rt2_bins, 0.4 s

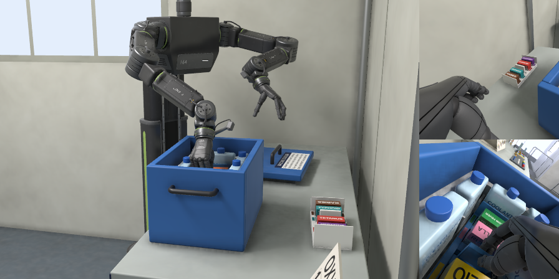R 632 -366 145, 9 15 -98, 50 -86 -9, 3, tips 13 30 105, 20 45 105, 8 46 105, -9 36 47, -18 36 42. L 553 -20 282, 10 -34 -94, -96 -28 0, 81, tips 13 11 103, 18 -90 104, 3 -90 105, -10 -90 102, -24 -88 86. Base. Camera 1651 -1258 580, -73 64 -23, 66 75 0

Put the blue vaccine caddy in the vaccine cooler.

0 127 128 119 121 129 128 255 128 128 128 128 129 128 127 126 127 128 128 128 128 128 128 128 128 128 128 128 128 0 128 128 128 128 128 128 128 128 128 128 128 128 128 128 128 128 128 128
